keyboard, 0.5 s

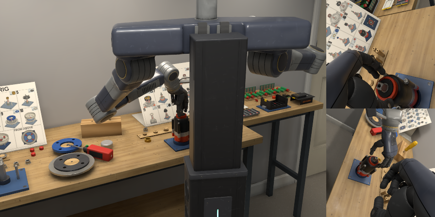R 269 437 1533, 1 100 -1, -98 0 -18, 7, tips 18 31 106, 18 63 108, 6 44 74, -10 40 66, -21 39 59. L 67 585 1495, 1 100 -2, -35 -1 -94, 47, tips 15 -16 124, 23 -78 126, 6 -78 125, -10 -40 66, -21 -39 60. Base. Camera 743, -1 36 93, 100 2 0

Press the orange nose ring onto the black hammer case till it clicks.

R> x1 L> d1 f7 x1
